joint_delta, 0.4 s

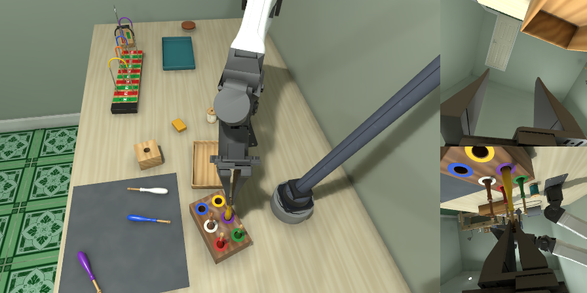R joints 66 -23 134 15 78 -9, 173 18 134, 14 80 -59, -99 17 0, 7. L joints -9 -48 164 -11 75 5, 352 298 126, 96 -11 -24, 8 99 -14, 75. Camera 270 249 634, -16 -58 -80, -98 19 6

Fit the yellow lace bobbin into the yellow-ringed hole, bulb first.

R437417489589461454493
